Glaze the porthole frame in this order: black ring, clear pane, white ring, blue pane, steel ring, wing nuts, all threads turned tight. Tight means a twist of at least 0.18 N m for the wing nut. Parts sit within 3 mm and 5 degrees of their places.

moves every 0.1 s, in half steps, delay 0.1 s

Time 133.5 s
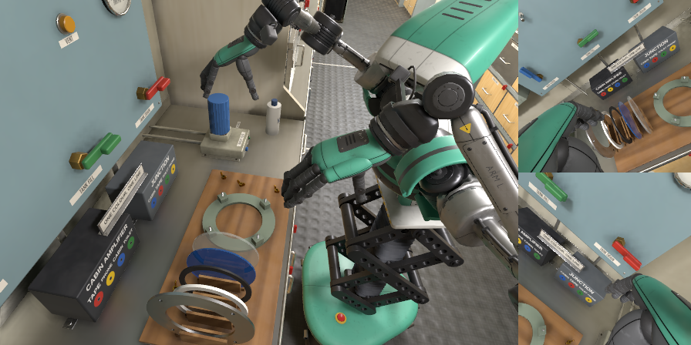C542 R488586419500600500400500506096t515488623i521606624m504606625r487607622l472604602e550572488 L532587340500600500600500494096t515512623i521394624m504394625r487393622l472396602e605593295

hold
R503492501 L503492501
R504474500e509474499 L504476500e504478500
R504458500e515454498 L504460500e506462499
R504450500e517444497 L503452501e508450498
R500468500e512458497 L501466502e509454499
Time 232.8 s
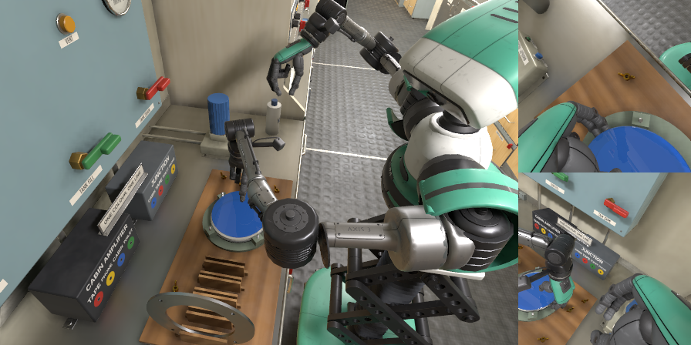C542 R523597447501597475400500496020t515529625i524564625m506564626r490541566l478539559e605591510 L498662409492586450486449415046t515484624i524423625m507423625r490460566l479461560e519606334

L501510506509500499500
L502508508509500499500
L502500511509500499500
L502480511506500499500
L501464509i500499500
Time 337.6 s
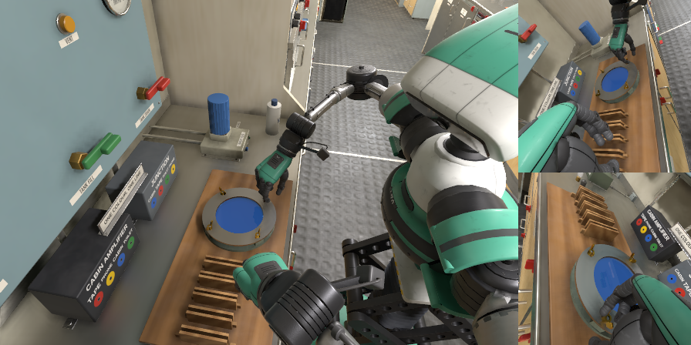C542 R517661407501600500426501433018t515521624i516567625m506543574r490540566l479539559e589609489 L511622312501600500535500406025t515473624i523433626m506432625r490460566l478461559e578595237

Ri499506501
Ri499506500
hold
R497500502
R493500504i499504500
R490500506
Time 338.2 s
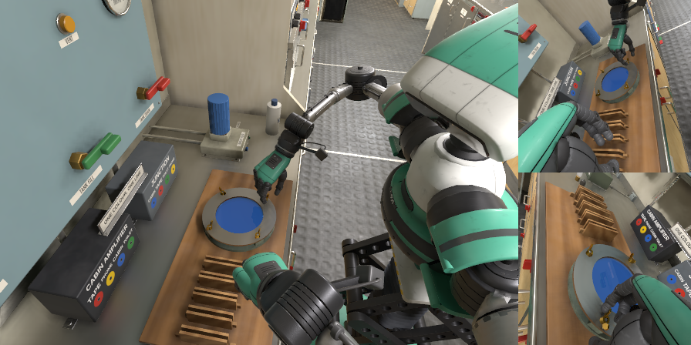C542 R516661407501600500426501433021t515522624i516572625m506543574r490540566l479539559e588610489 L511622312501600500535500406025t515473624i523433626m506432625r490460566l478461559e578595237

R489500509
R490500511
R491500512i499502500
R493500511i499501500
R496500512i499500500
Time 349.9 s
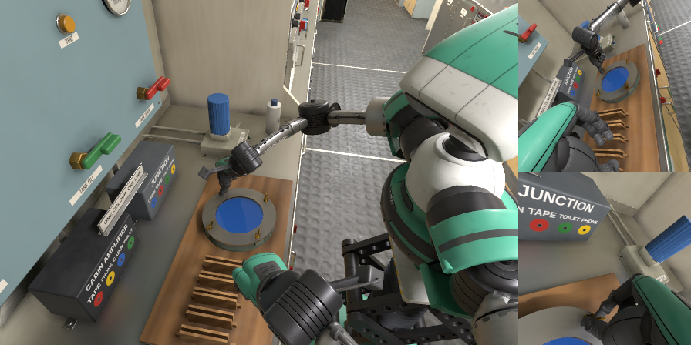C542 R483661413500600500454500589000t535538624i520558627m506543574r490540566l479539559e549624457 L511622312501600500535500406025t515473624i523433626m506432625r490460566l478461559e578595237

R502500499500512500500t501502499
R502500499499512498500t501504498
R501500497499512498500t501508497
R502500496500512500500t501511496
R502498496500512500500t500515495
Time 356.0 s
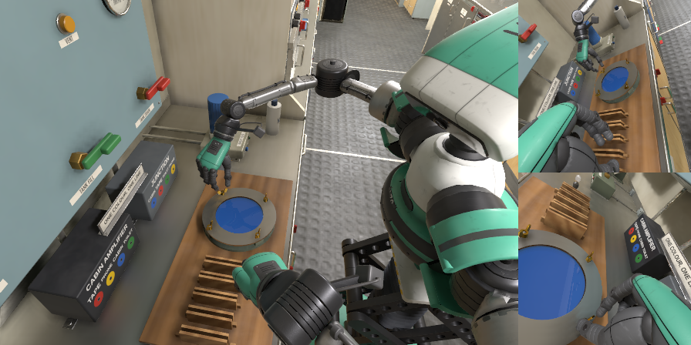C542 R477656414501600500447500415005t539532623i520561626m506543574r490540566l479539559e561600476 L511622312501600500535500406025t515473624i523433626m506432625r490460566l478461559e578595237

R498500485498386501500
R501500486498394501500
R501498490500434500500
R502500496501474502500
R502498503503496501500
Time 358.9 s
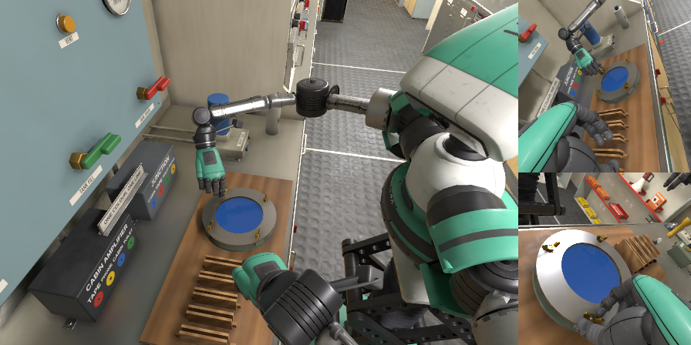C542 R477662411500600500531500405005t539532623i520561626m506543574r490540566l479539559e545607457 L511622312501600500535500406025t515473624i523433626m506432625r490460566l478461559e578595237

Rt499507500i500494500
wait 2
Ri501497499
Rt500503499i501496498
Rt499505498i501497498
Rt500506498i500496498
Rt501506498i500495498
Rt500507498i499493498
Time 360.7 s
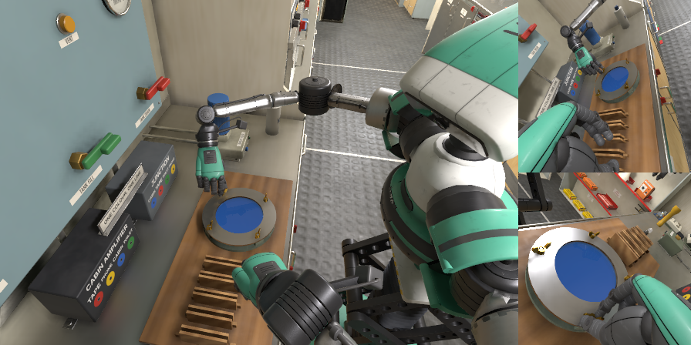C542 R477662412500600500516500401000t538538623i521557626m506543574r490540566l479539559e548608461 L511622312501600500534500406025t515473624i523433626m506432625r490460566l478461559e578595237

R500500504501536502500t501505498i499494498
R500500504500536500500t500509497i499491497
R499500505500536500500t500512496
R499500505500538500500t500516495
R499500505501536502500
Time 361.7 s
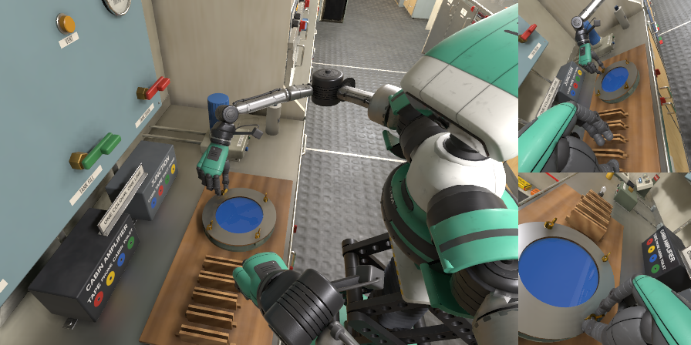C542 R478661414501600500465500406002t532536625i521561627m506543574r490540566l479539559e558607473 L511622312501600500535500406025t515473624i523433626m506432625r490460566l478461559e578595237

hold
hold
hold
R498500497500480500500
R497500495500458500500
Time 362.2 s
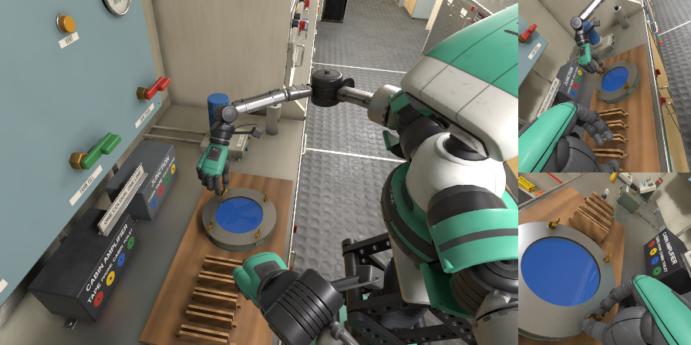C542 R478661414500600500469500405001t533536624i521561627m506543574r490540566l479539559e558607473 L511622312501600500535500406025t515473624i523433626m506432625r490460566l478461559e578595237

R498500492500448500500
R499500491500450500500
R500500493500468500500t506501499
R501498497500486500500t501501499
R502498499t501502499
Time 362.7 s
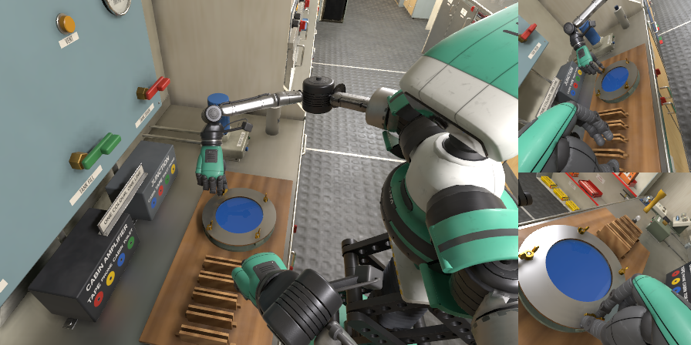C542 R477662412500600500504500400000t537537624i520557626m506543574r490540566l479539559e551609465 L511622312501600500535500406025t515473624i523433626m506432625r490460566l478461559e578595237

Rt501504498
Rt501507497
Rt505497497i500507500
Rt505493498i499508500
Rt505490498i499508500
Rt505494500i500503500
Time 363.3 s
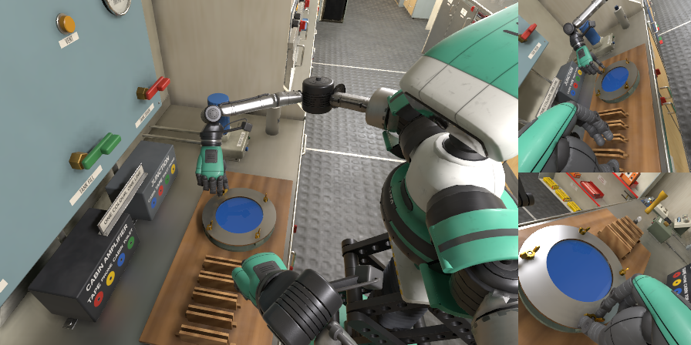C542 R477662412500600500505500400003t540534621i520561626m506543574r490540566l479539559e550609465 L511622312501600500535500406025t515473624i523433626m506432625r490460566l478461559e578595237

Rt500500502i501499500
Rt497503502i501497500
Ri501498500
hold
hold
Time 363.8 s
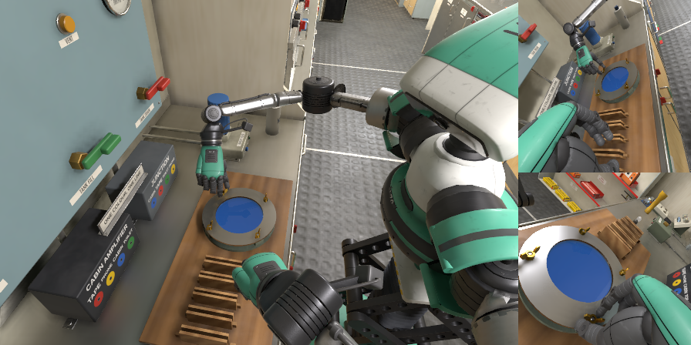C542 R477661412500600500505500400007t540531623i521562626m506543574r490540566l479539559e550609465 L511622312501600500535500406025t515473624i523433626m506432625r490460566l478461559e578595237

Rt499501501
hold
Rt499500500
hold
R500498500500498500500
R501490497500484500500
R500482496500468500500
R500476493500446500500e464482452
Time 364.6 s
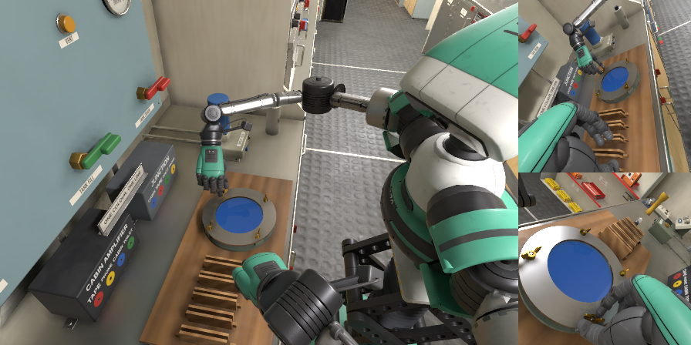C542 R477661412500600500509500400006t539532623i521562626m506543574r490540566l479539559e550609464 L511622312501600500535500406025t515473624i523433626m506432625r490460566l478461559e578595237

R505476492500442500500
R519482496500492500500
R533494501502558499500
R554500507502598499500e602496618
R568498504498608501500e615484613
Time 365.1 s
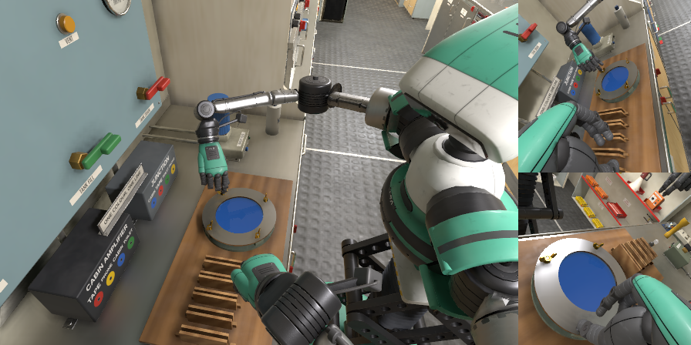C542 R480657411500600501521501402006t539531623i521562626m506543574r490540566l479539559e549607464 L510623312501600500534500406025t515473624i523433626m506432625r490460566l478461559e578595237

R574496499498604501500e615476594
R574498495498598501500
R570498493498592501500
R569498494498590501500
R566498493498588501500
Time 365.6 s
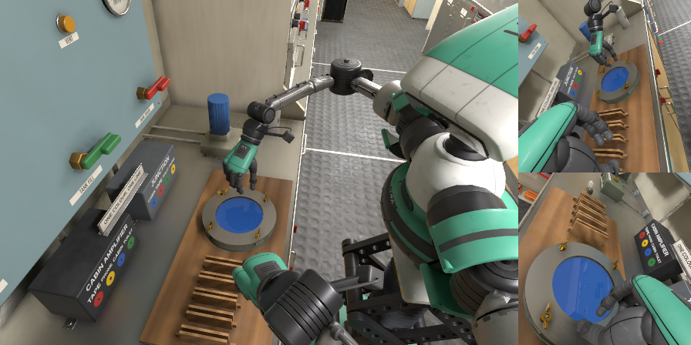C542 R497657411500600501438501421006t539531623i521562626m506543574r490540566l479539559e575602485 L511622312501600500535500406025t515473624i523433626m506432625r490460566l478461559e578595237

R564500494500594500500e530520510
R557498494498596501500e503528498
R535496495498568501500e492522495
R511496498498530501500
hold
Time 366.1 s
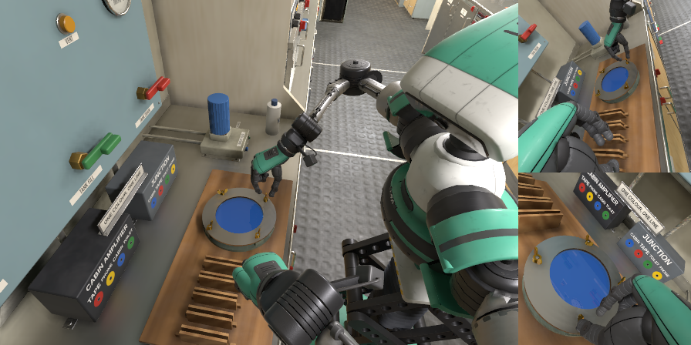C542 R512656410499600500401499484006t539531623i521562626m506543574r490540566l479539559e582605487 L511622312501600500535500406025t515473624i523433626m506432625r490460566l478461559e578595237

hold
R500500500502500499500
R500500500
hold
R503506501500510500500
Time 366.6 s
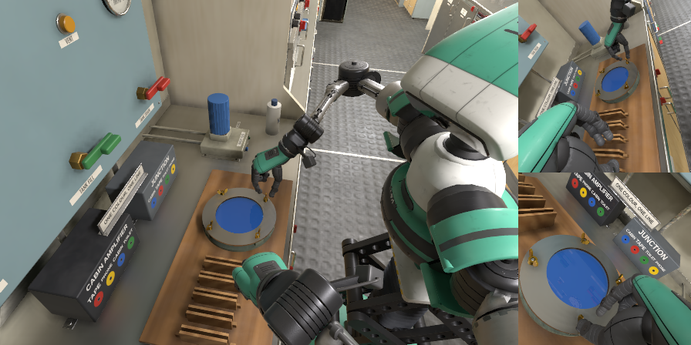C542 R512656410500600500401500487006t539531623i521562626m506543574r490540566l479539559e581605487 L511622312501600500534500406025t515473624i523433626m506432625r490460566l478461559e578595237

R507520503499532498500
R508528502499540498500
R505526501500526500500
R502518499
hold
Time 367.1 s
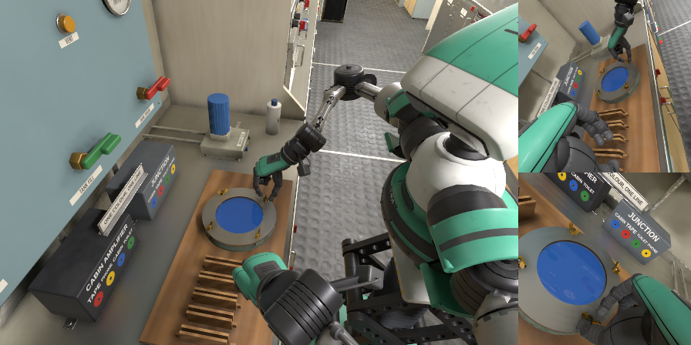C542 R513661410500600500400500507006t539531623i521562626m506543574r490540566l479539559e578608485 L511622312501600500535500406025t515473624i523433626m506432625r490460566l478461559e578595237

R500502500502500499500
hold
hold
Rt499504501i500495500
Rt499508500i500493500
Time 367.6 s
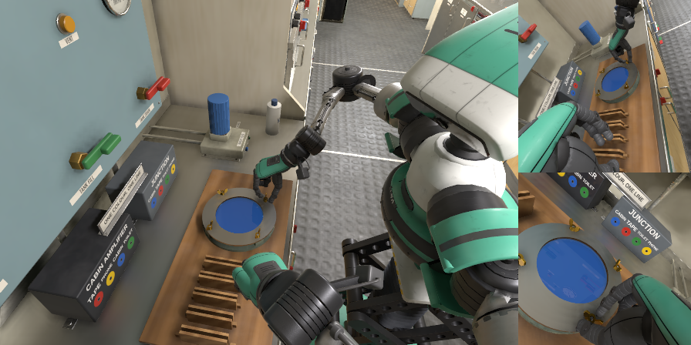C542 R513662410501600500400501508006t539531623i521562626m506543574r490540566l479539559e577609485 L511622312501600500535500406025t515473624i523433626m506432625r490460566l478461559e578595237

hold
Rt500504499
Rt500502499
Rt500503498i500498498
Rt500504498
Rt501504498
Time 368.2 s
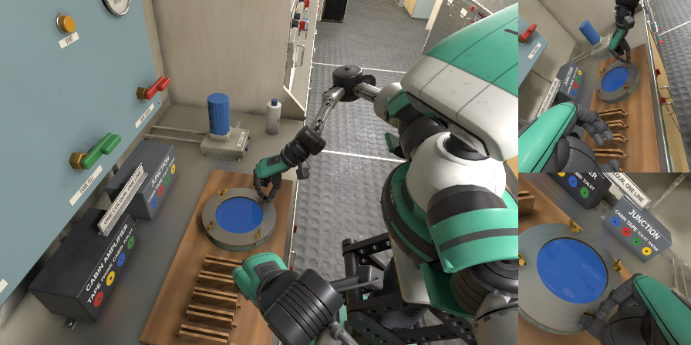C542 R513662410501600500400501507000t539538623i521556626m506543574r490540566l479539559e577609485 L511622312501600500535500406025t515473624i523433626m506432625r490460566l478461559e578595237

Ri500497499
Rt501503500
hold
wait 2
R502500499500508500500
R503500498500524500500
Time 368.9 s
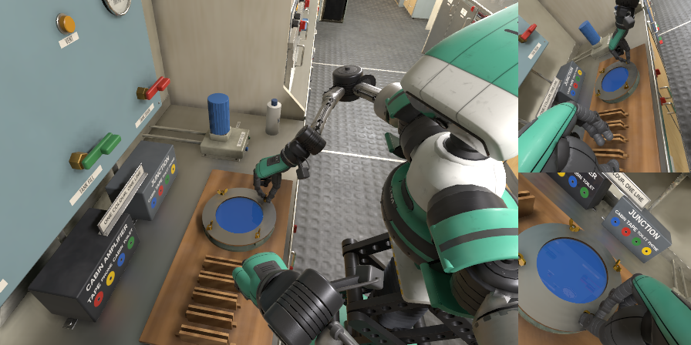C542 R513662411501600500400501508000t540539623i521555625m506543574r490540566l479539559e578609485 L511622312501600500535500406025t515473624i523433626m506432625r490460566l478461559e578595237

R505500497500538500500
R505500497500542500500
R505500497500542500500
R505500497500542500500t498499500i500500501
R505500497500544500500t497499500i500498501
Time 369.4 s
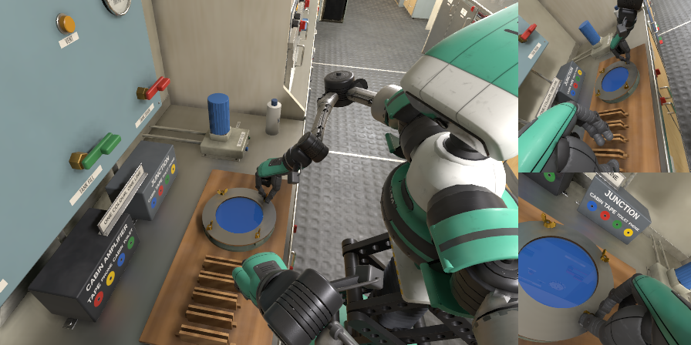C542 R514662410501600500406501535000t540539623i521556625m506543574r490540566l479539559e571612481 L511622312501600500535500406025t515473624i523433626m506432625r490460566l478461559e578595237

R505500497500544500500t499499499
R505502497502542499500t501501498i499496499
R504502495502542499500t501503498i499495498
R504500495500542500500t501506499
R504500495500542500500
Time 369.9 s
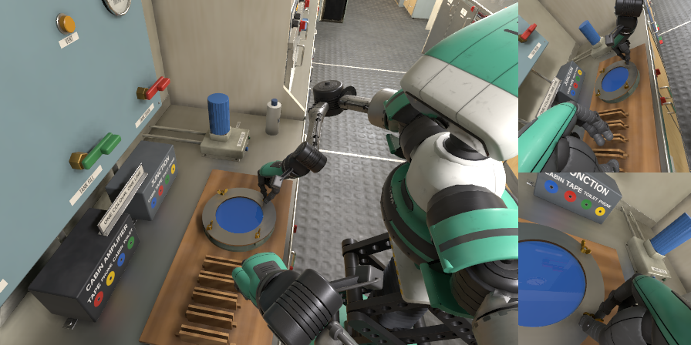C542 R515662409500600500428500570000t538537622i520555626m506543574r490540566l479539559e562616474 L511622312501600500535500406025t515473624i523433626m506432625r490460566l478461559e578595237

R504500495500542500500
R503500493500542500500t509504497i501499499
R501500495500542500500t513504496
R501500495500542500500t514505495i501498498
R500498496500542500500t512505495i500495498
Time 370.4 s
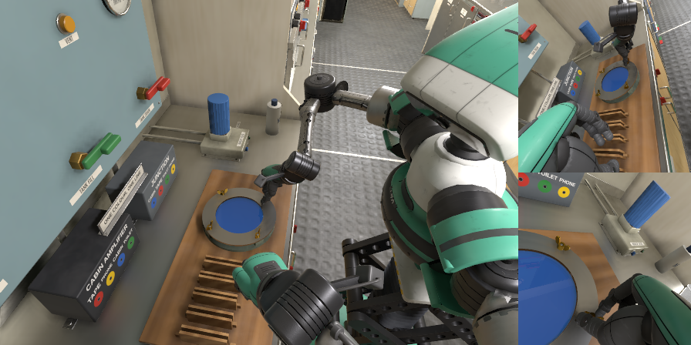C542 R516662408500600500458500591000t547538621i522558626m506543574r490540566l479539559e552608467 L511622312501600500535500406025t515473624i523433626m506432625r490460566l478461559e578595237

R501498495499542498500t504504497i499493497
R501498495499534498500t494501502i498491498
R500498500500498500500t490500503i498490498
Rt491500503i499491499
R504500500t491500502i499490497
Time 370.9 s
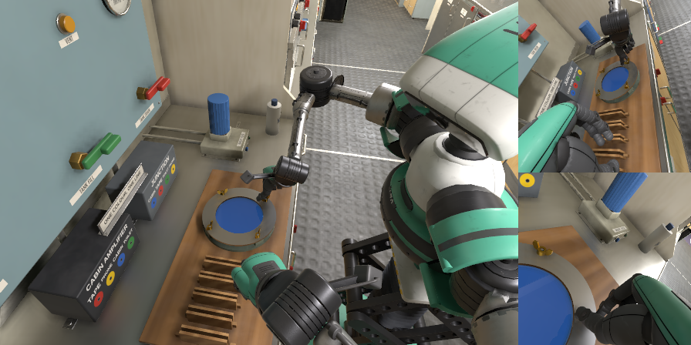C542 R516662408499600500476500597000t549543620i521556626m506543574r490540566l479539559e547601462 L510622312501600500534500406025t515473624i523433626m506432625r490460566l478461559e578595237

Rt486500503
Rt485500503i500495498
Rt485495504i500500499e503518501
Rt484485504i500508500
Rt484479504i499508500
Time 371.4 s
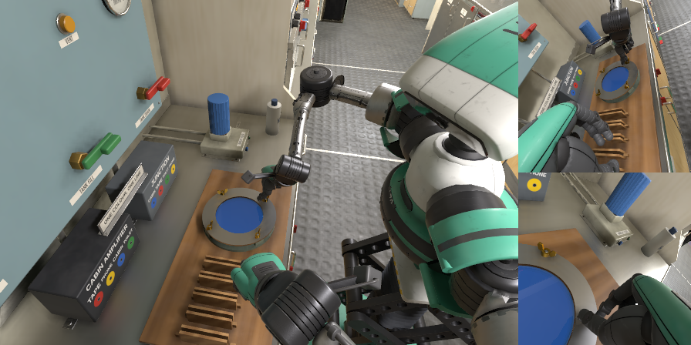C542 R515661408499600500476500597000t543541621i520557626m506543574r490540566l479539559e548601462 L510622312501600500535500406025t515473624i523433626m506432625r490460566l478461559e578595237

Rt489478502i498509500
Rt497475502i498505501
Rt508489500i498499501
Rt511508499i501494500
Rt506516499
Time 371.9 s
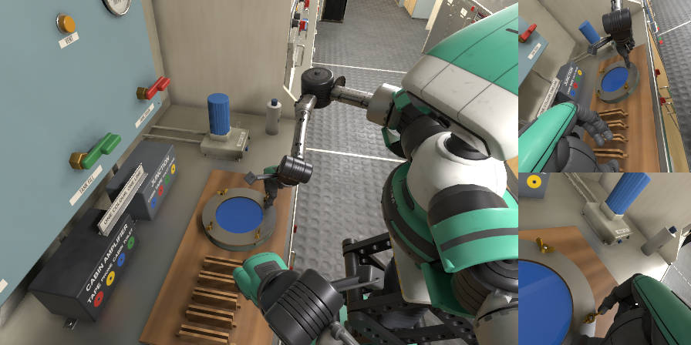C542 R517662408500600500475500597026t539514624i518566627m506543574r490540566l479539559e548602463 L511622312501600500534500406025t515473624i523433626m506432625r490460566l478461559e578595237

Rt500515499i502496498
Ri503497498
Rt498507500i503496498
Rt497511499i502493497
Rt496515498i500489497
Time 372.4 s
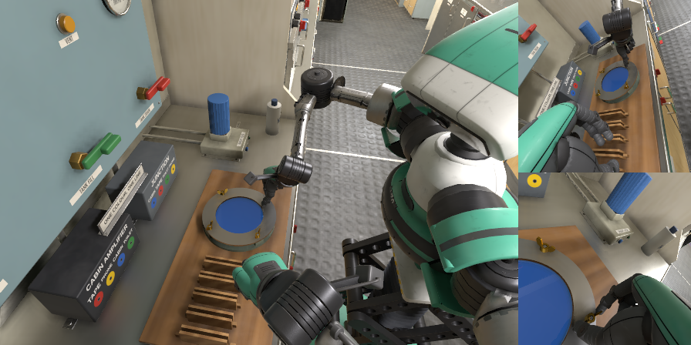C542 R517662408500600500475500597011t542529623i522565626m506543574r490540566l479539559e548603463 L511622312501600500535500406025t515473624i523433626m506432625r490460566l478461559e578595237

Rt495517497i498486497
R496494500500496500500t494519495i497487497
R497486502500482500500t495520494i496487497e504474507
R498478504499464498500t499518494i498484496e512442516
R498470508499442498500e528424530
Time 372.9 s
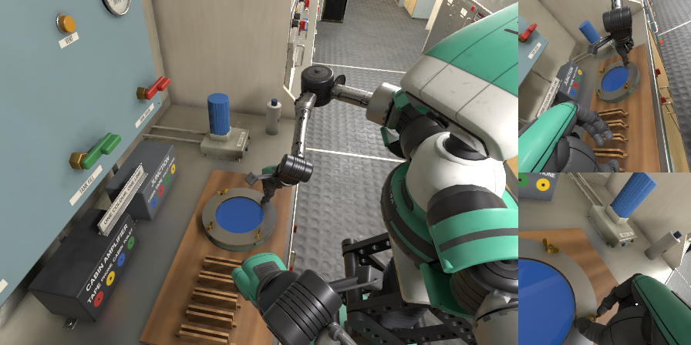C542 R515661408500600500467500594002t542535622i519562626m506543574r490540566l479539559e548601463 L510622312501600500535500406025t515473624i523433626m506432625r490460566l478461559e578595237

R498472513499424498500t498492502i503502500e548438548
R485484514498406501500t499484505i504509501
R466494513498394501500t499487504i502510502
R464500510500416500500t499497501i500503500
R480500505501458502500
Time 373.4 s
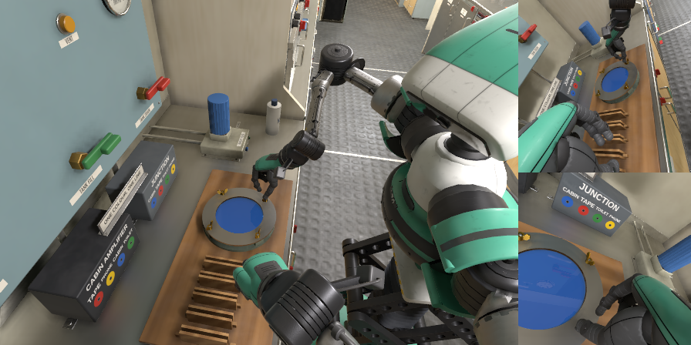C542 R512657410501600499416502555007t540531623i522563626m506543574r490540566l479539559e561590476 L511622312501600500534500406025t515473624i523433626m506432625r490460566l478461559e578595237

R496500500
hold
R500500500498500501500
R501500502
hold
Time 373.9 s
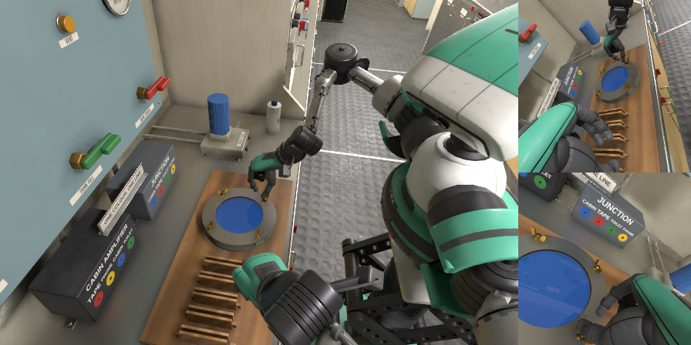C542 R510657411501600500408501538006t539532623i521562625m506543574r490540566l479539559e566590479 L511622312501600500535500406025t515473624i523433626m506432625r490460566l478461559e578595237

hold
hold
R481498504500470500500
R461498509501438502500
R447498513501412502500
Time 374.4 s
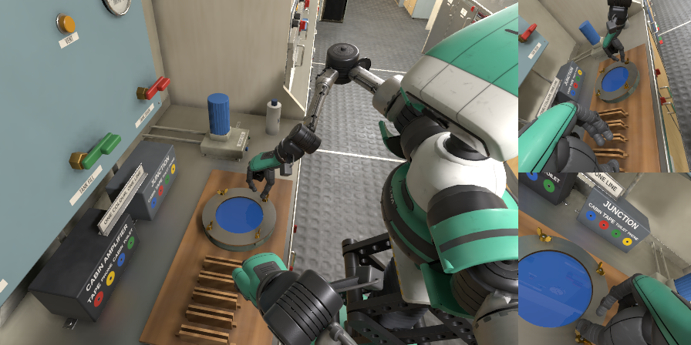C542 R507657411501600500403501526006t539532623i521562625m506543574r490540566l479539559e567591480 L511622312501600500534500406025t515473624i523433626m506432625r490460566l478461559e578595237

R443500511500400500500e541494522
R442498509498404501500e519486507
R445496505497416502500e499488498
R450498502498422501500
R453496503499424503500
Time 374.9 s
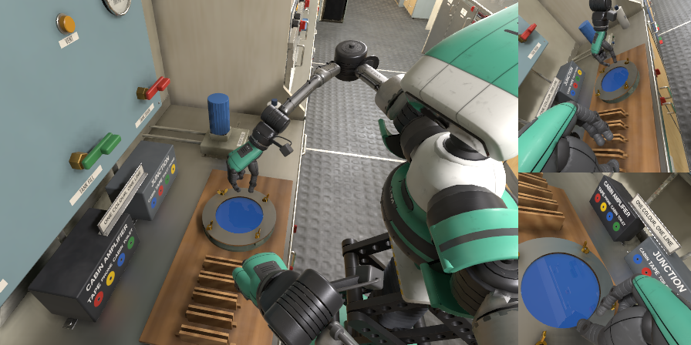C542 R495657413502600500410502457006t539532623i521562625m506543574r490540566l479539559e574590484 L511622312501600500535500406025t515473624i523433626m506432625r490460566l478461559e578595237

R457500503499426503500
R456500501499424503500e455548476
R454500497500412500500e435568458
R455502495499398498500
R460500492497388499500
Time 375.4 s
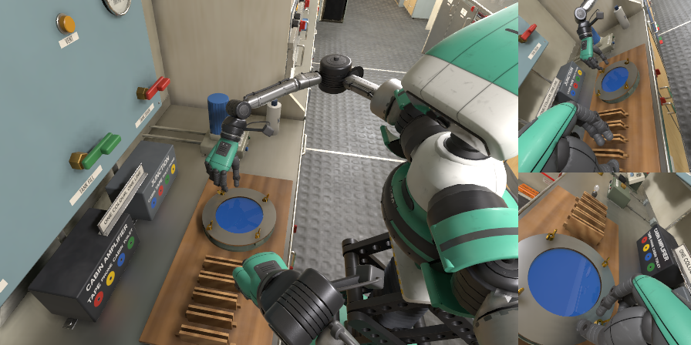C542 R483657413501600501465501406006t539532623i521562625m506543574r490540566l479539559e563598478 L511622312501600500535500406025t515473624i523433626m506432625r490460566l478461559e578595237

R464498491498390501500
R480498494498426501500
R493498497501468502500
R500498504
hold
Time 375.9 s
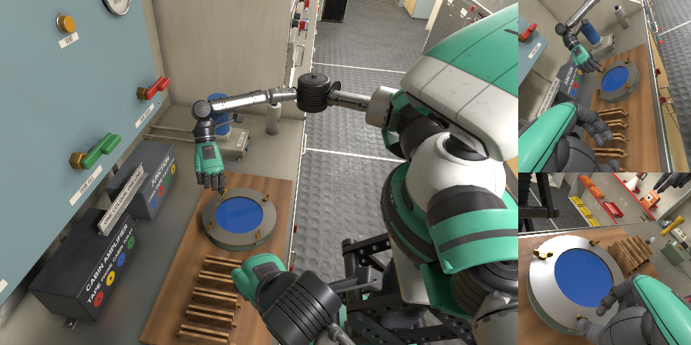C542 R477657411500600499527499404006t539532623i521562625m506543574r490540566l479539559e545604459 L510622312501600500534500406025t515473624i523433626m506432625r490460566l478461559e578595237

hold
hold
hold
R498502501
hold
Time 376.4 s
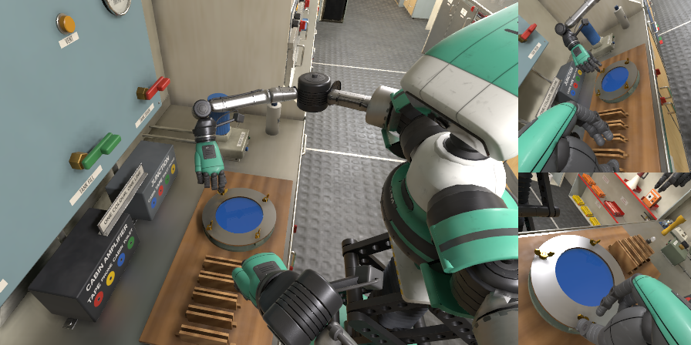C542 R477657411500600500527500404006t539532623i521562625m506543574r490540566l479539559e545604459 L511622312501600500535500406025t515473624i523433626m506432625r490460566l478461559e578595237

hold
hold
R501508497
R502518496
R503524498
R500520500
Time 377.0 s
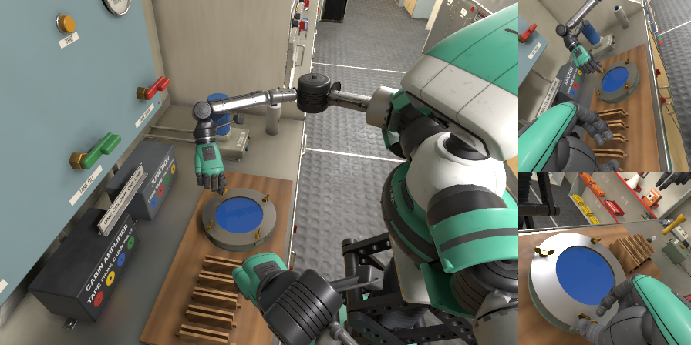C542 R477658411500600500527500404006t539532623i521562625m506543574r490540566l479539559e545605458 L511622312501600500535500406025t515473624i523433626m506432625r490460566l478461559e578595237

R500512500
hold
hold
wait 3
R501498502
Re501492502
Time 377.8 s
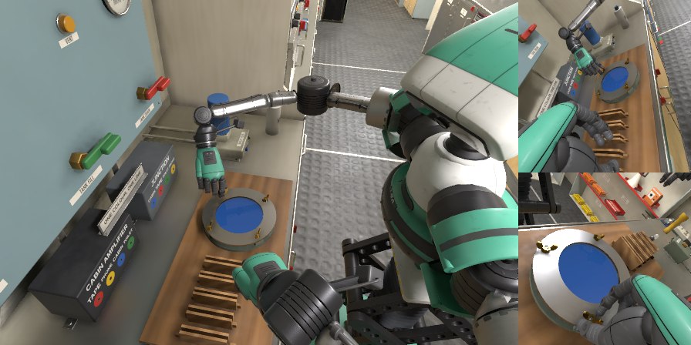C542 R477661411500600500527500404006t539532623i521562625m506543574r490540566l479539559e545606458 L511622312501600500535500406025t515473624i523433626m506432625r490460566l478461559e578595237

hold
hold
R502500499
hold
Rt499507500i500493500
hold
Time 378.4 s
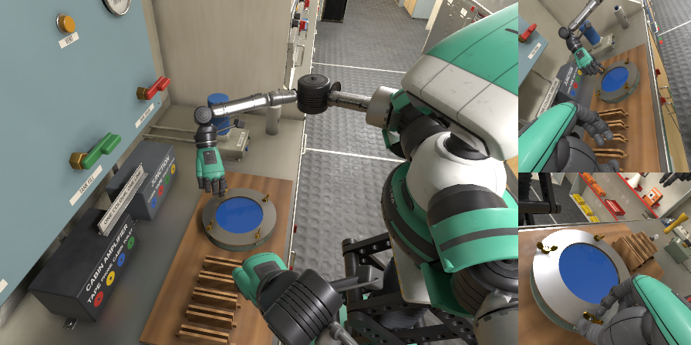C542 R477661411500600500527500404006t539532623i521562625m506543574r490540566l479539559e545605458 L511622312501600500535500406025t515473624i523433626m506432625r490460566l478461559e578595237

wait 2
Rt500502499i500497499
Ri499497499
Rt500503498i499496499
Rt501504498i499495499
Rt501505498
hold
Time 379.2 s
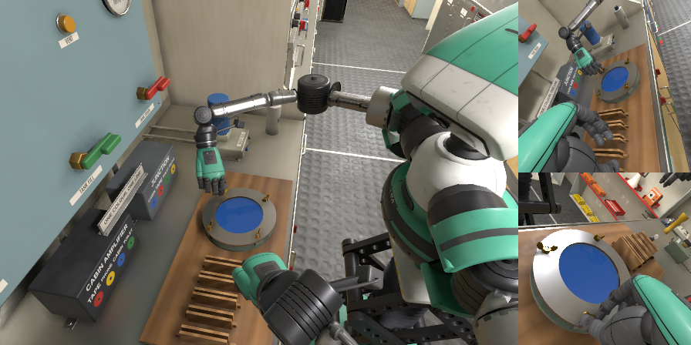C542 R477661411500600500527500404000t539539622i520555626m506543574r490540566l479539559e545605458 L511622312501600500535500406025t515473624i523433626m506432625r490460566l478461559e578595237

Ri501497499
Rt500505499i501497498
hold
R501500502500502500500
R501498502500514500500
R500498504500526500500
R500500504500534500500
R500500504500536500500
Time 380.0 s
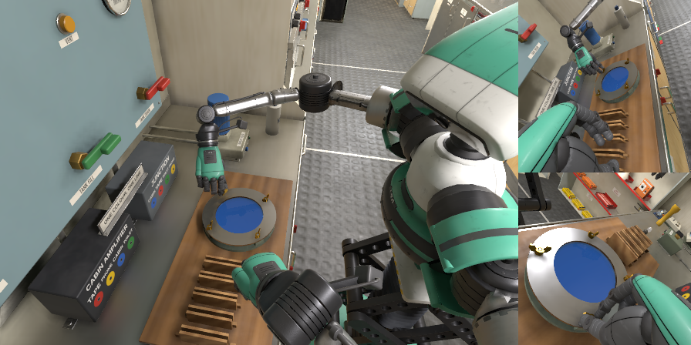C542 R477661412500600500516500401000t539539623i522556625m506543574r490540566l479539559e547605461 L511622312501600500534500406025t515473624i523433626m506432625r490460566l478461559e578595237

R502500503500536500500
R502500503500536500500t500502499i499498500
R500500504500536500500t500504499i498497500
R500500504500534500500t501507498i498494500
R500500504500528500500t500510497i498492498
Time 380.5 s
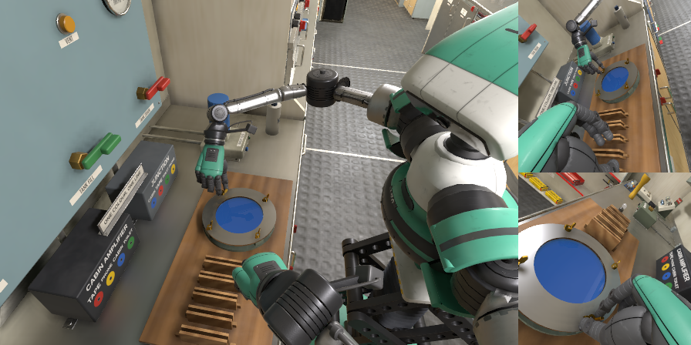C542 R477661413501600500484500401001t536535624i521559627m506543574r490540566l479539559e553605468 L511622312501600500535500406025t515473624i523433626m506432625r490460566l478461559e578595237

R499502503500518500500t500514496i499489497
R498502501501514502500t500518494i499489496
R498502501501512502500
R498500501500498500500
hold
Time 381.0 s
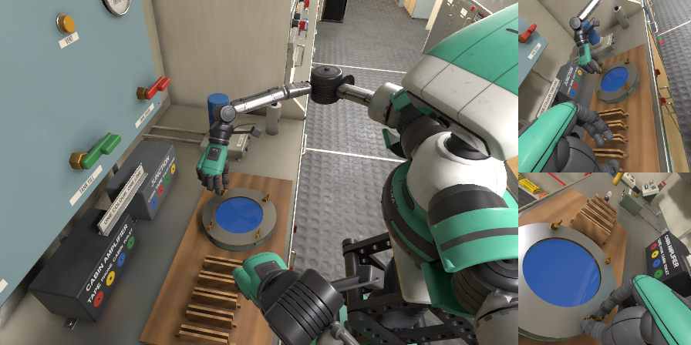C542 R478661413501600500471500404000t533536625i520559627m506543574r490540566l479539559e557604472 L511622312501600500534500406025t515473624i523433626m506432625r490460566l478461559e578595237

hold
R497500499
hold
R497500499500498500500
R497500495500474500500
R498500492499448503500
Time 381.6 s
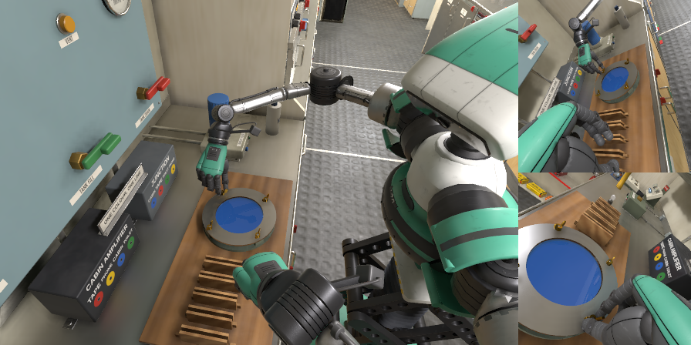C542 R478661413501600500476500403000t533537624i519559627m506543574r490540566l479539559e556605471 L511622312501600500535500406025t515473624i523433626m506432625r490460566l478461559e578595237

R498500492499452503500
hold
R498498497500494500500
hold
hold
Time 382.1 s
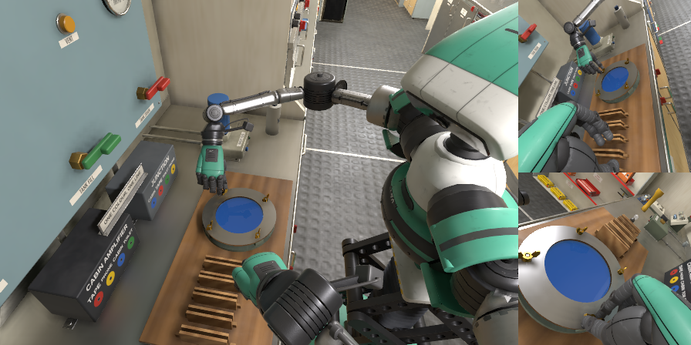C542 R477661412500600500502500400000t535539624i519557626m506543574r490540566l479539559e551606466 L511622312501600500534500406025t515473624i523433626m506432625r490460566l478461559e578595237

Rt512490498i500504500
Rt516483496i499507500
R501498497t516481495i499509500
Rt508490498i501504500
Rt495504502i502499500
Rt489509504
